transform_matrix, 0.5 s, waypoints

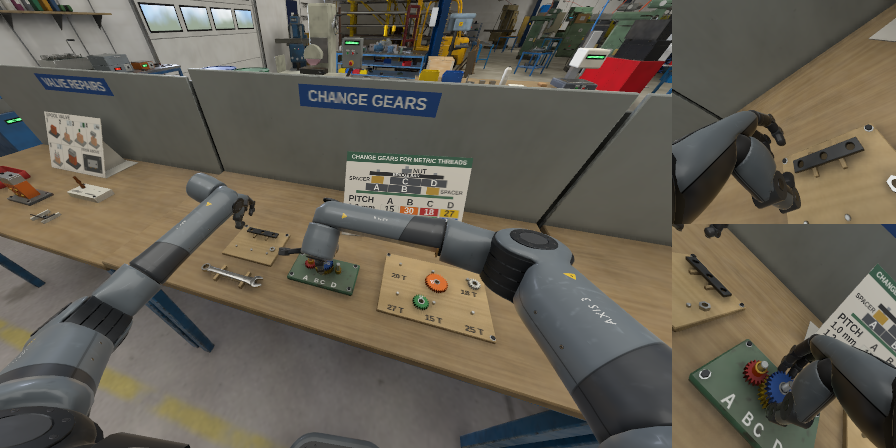R 562 102 54, 0 0 -100, 100 2 0, 47, tips 17 13 123, 26 75 125, 6 77 124, -13 42 57. L 684 396 84, -1 1 -100, -100 -8 1, 24, tips 18 -18 108, 26 -74 109, 6 -44 75, -13 -40 67. Base. Head 7 42. Camera 133 10 601, 74 9 -67, 12 -99 0
right matrix: -0.020 1.000 0.003 0.562 1.000 0.020 -0.004 0.102 -0.004 0.003 -1.000 0.054; gripper: 0.047; thumb: 0.017 0.013 0.123; index: 0.026 0.075 0.125; middle: 0.006 0.077 0.124; ring: -0.013 0.042 0.057
left matrix: 0.078 -0.997 -0.006 0.684 -0.997 -0.078 0.010 0.396 -0.010 0.005 -1.000 0.084; gripper: 0.024; thumb: 0.018 -0.018 0.108; index: 0.026 -0.074 0.109; middle: 0.006 -0.044 0.075; ring: -0.013 -0.040 0.067
base: 0.000 0.000 0.000
head: 0.122 0.734

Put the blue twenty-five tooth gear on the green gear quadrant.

right matrix: -0.020 1.000 0.004 0.562 1.000 0.020 -0.003 0.102 -0.003 0.004 -1.000 0.050; gripper: 0.050; thumb: 0.017 0.010 0.123; index: 0.026 0.077 0.125; middle: 0.006 0.080 0.124; ring: -0.013 0.041 0.058
left matrix: 0.079 -0.997 -0.013 0.684 -0.997 -0.080 0.015 0.396 -0.016 0.011 -1.000 0.084; middle: 0.006 -0.044 0.076
head: 0.124 0.734
